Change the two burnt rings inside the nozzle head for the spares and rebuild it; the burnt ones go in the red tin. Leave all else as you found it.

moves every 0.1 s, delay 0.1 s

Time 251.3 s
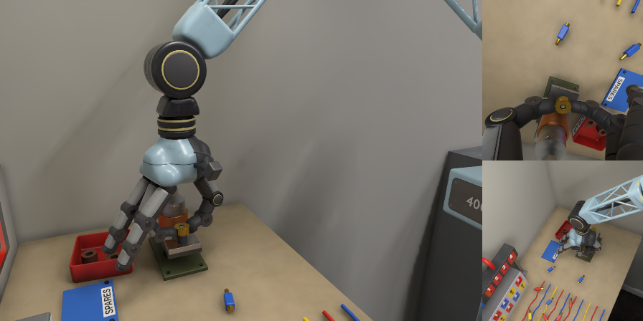C517 R474576384500600500425500434019t500478657i530614665m500521658r470613667e554427414

R501499499500502500500i500492505r500495503
R501499499500510500500i500492505r500498501
R501499499500518500500i500492505r500496502
R501499499500522500500i500492505r500495503
R501499499500522500500i500493504
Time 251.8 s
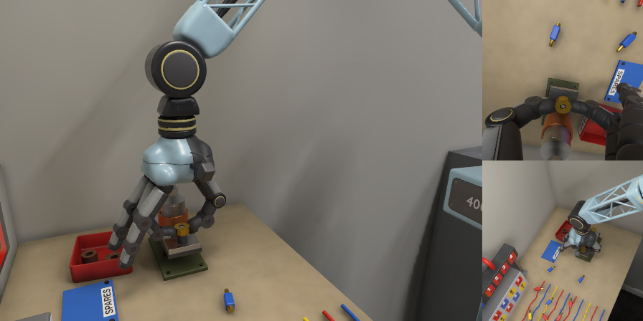C517 R474576384500600500414499448019t500478657i530603673m500521659r470605672e554426411

R501499499500522500500r500496502
R501499500500522500500
R500499500500522500500e500497492
R500499500500522500500i500499500r500498501
R500499500500522500500
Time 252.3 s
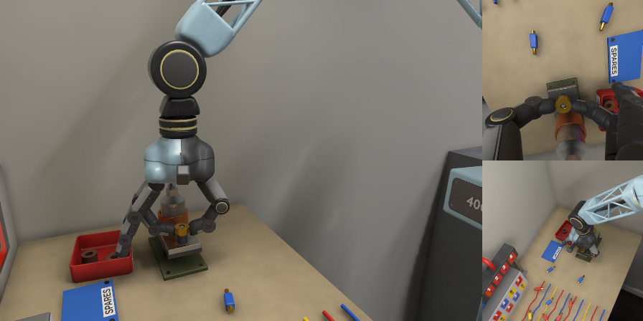C517 R474576384499600500401499486019t500478657i530597676m500520659r470600675e553424406

R500499499500520499500
R500499499500512499500i500498500r500498501
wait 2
Rt500513493m500480490
R500498500t500503498i500501500m500494498r500501500
Rt500499500m500499500
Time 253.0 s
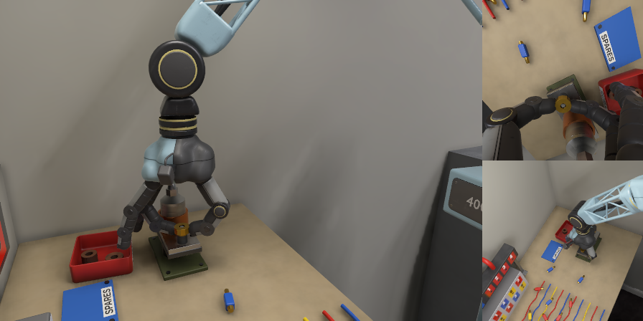C517 R474576384500600500400500508019t500478657i530594676m500520659r470597676e553423403

Rm500500499
Rt500500499m500500499
Rt500500499m500500499
Rt500497499m500502499
Rt500494500i500512494m500505500r500510494
R500499500t500493500i500517491m500506500r500512492
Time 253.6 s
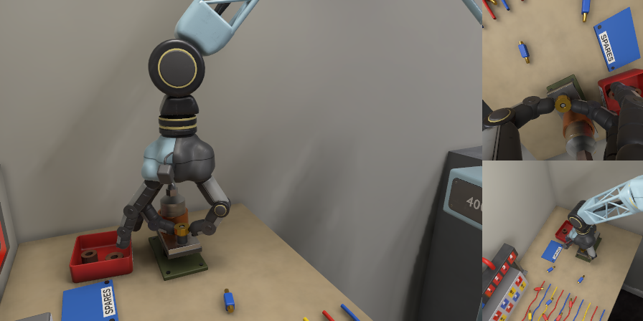C517 R474576384500600500400500508026t500475657i530595676m500523659r470599676e553422402

R500499500t500496500i500519488m500504501r500520487
Ri500516489m500501501r500517487
Rt500500501i500513490r500513490
Ri500510493r500505496
Rr500506494
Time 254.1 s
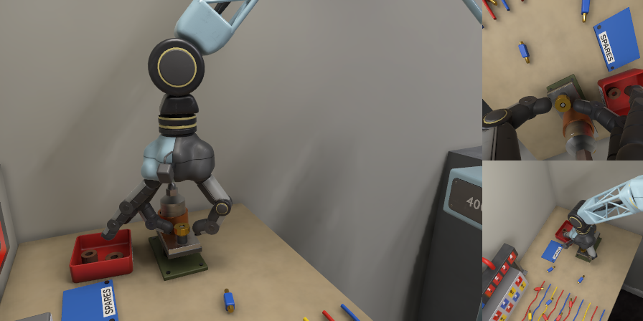C517 R474575384500600500400500508035t500470657i530620661m500528660r470619662e553422402

R500495500r500505496
R500488500i500500499r500503497
R501473500i500502498r500502498
R502456499i500503497
R507444499t500497500m500504500e536476492
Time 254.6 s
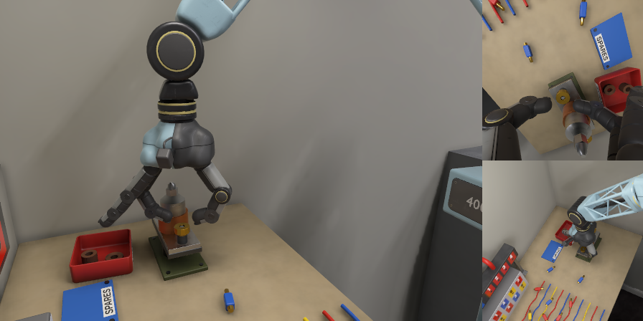C517 R474568384500600500400500508034t500470658i530621660m500527660r470624657e557420402

R516440498t500493500m500507500e543473489
R524444498t500490505i500504496m500510505e546473485
R529453497t500488511m500511511e545475482
R528463497t500489514m500511515e540480482
R524472498500500499500t500489513m500511513e533485484
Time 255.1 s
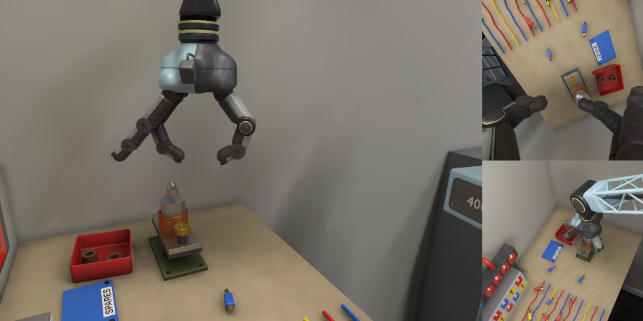C517 R485539383499600500400499508057t500459665i530622660m500539668r470624657e579406395

R518480498t500490509i500505496m500511508
R513488499t500489504m500511503
R507494499t500489501i500503497m500511501
Rt500489499m500511500
Rt500487499m500512500
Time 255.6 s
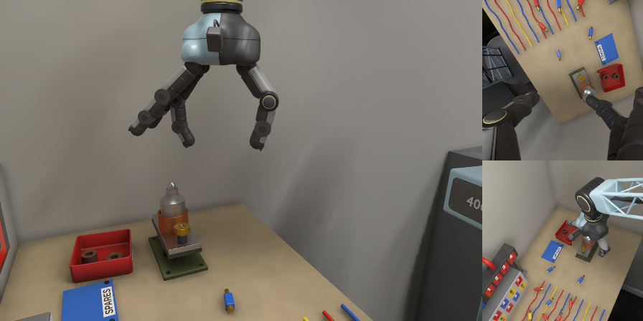C517 R492531383499600500400499508091t500442676i530625656m500556678r470624657e591401388

R499500501t500487500m500512500
Rt500487500m500512500
Rt500487500m500512500
Rt500486500m500511500
Rt500486500m500511500
